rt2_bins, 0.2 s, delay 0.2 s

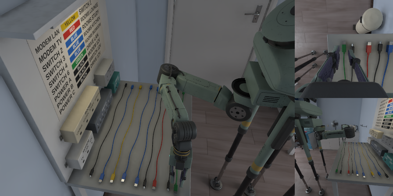R 479 313 59, 0 26 -97, 100 -2 0, 24. Base. Camera 530 758 894, 12 -74 -67, -99 -16 0

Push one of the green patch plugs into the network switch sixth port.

0 128 128 119 128 128 129 203 128 128 128
